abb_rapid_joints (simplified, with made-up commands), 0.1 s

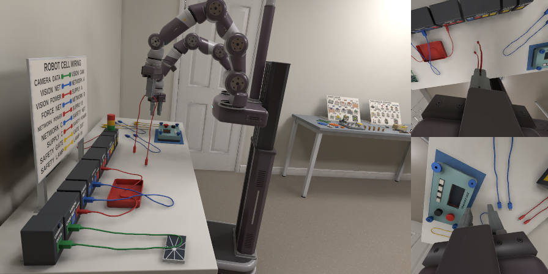R joints -6 37 27 83 0 32 -131, 491 -141 962, 1 0 -100, 68 74 1, 36. L joints 7 8 21 102 0 45 -16, 433 236 1135, 7 1 -100, -15 -99 -2, 3. Torso joints 807. Base. Camera 129 1379 1322, 3 -96 -29, -99 -7 12
T_ROB_R: MoveAbsJ [-6.4,37.0,26.9,83.3,-0.4,32.1,-130.6], v10, fine, tool0;
T_ROB_R: g_MoveTo 36.4;
T_ROB_L: MoveAbsJ [7.2,8.2,20.6,101.9,-0.1,44.9,-16.1], v10, fine, tool0;
T_ROB_L: g_MoveTo 2.6;
Set_torso [806.5];
Set_base [0.0,0.0,0.0];

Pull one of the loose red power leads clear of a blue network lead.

T_ROB_R: MoveAbsJ [-6.4,37.0,26.9,83.2,-0.3,32.1,-130.7], v10, fine, tool0;
T_ROB_L: MoveAbsJ [5.0,8.7,21.2,102.2,0.1,44.7,-14.1], v100, fine, tool0;
T_ROB_L: g_MoveTo 0.0;
Set_base [0.0,-0.1,0.0];
